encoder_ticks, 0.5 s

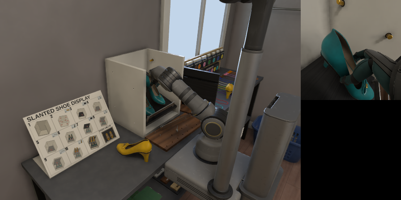R joints -16 52 -55 80 22 25 74, 623 -260 206, 53 0 -85, -1 -100 0, 48, tips 12 8 105, 20 68 105, 5 69 105. Torso joints 573. Base. Camera -218 743 773, 58 -68 -45, -76 -66 2
1862,2642,1417,2959,2302,2334,2891,48,12,8,105,20,68,105,5,69,105,573,0,0,2048

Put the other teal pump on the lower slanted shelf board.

1860,2661,1431,2989,2308,2293,2894,33,14,33,101,19,55,103,5,56,102,573,0,0,2048
